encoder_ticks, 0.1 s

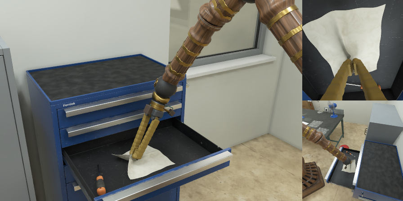R joints 33 41 105 47 38 60, 829 -348 717, 32 33 -89, -74 67 -1, 1. Camera 508 754 1472, 21 -89 -40, -97 -23 1
2420,2515,3247,2586,2478,2735,1

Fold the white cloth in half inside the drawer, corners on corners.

2467,2533,3260,2731,2544,2576,5
